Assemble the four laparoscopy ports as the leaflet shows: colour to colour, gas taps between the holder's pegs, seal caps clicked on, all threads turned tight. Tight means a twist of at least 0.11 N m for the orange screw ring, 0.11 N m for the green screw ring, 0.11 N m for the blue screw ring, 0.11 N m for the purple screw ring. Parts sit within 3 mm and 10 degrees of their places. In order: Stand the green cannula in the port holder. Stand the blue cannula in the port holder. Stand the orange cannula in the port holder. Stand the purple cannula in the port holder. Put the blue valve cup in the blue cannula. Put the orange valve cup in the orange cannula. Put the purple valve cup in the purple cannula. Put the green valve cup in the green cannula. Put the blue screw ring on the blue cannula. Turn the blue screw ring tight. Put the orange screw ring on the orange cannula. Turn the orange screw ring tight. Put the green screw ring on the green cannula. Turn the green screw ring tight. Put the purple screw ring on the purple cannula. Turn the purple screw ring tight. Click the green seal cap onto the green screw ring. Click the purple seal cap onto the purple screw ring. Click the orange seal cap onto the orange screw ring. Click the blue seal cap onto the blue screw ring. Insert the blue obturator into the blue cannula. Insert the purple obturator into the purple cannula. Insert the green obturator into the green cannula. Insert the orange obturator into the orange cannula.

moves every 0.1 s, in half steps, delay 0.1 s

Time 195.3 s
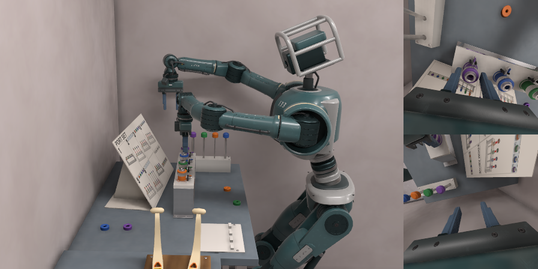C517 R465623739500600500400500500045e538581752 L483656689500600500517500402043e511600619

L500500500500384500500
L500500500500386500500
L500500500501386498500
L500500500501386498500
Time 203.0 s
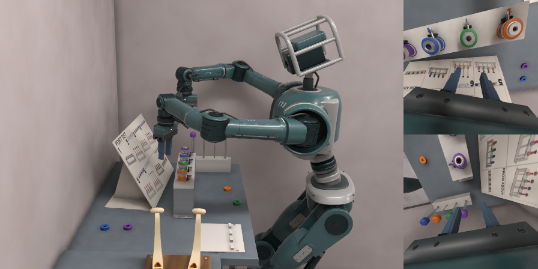C517 R484634713499600500400499500045e543581760 L464651645496600502463500407044e511599587

R573548398e485496477 L446540382501460503500
R574548396 L447540380500460504500
R574548396 L446538382500460504500
R573546398 L446540382499460504500
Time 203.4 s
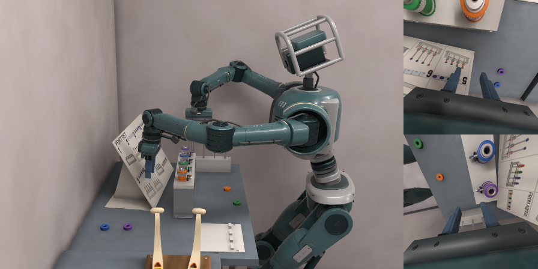C517 R500645691500600500400500500045e540581756 L453659620493600501492500400044e515603574

R573546398 L447540384499460502500
R575548397 L448544387500460504500
R575546397 L453550397500462504500
R573546398500500500500e472506407 L469562432499470504500
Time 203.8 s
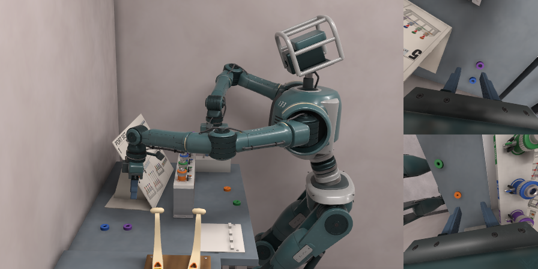C517 R516655669500600500400500499045e533583743 L442668595491600498521500402044e517608569

R573548398 L485568468499478502500
R572548400 L495552491
R567552406 L497530501
R551566432 L499514504499500502500
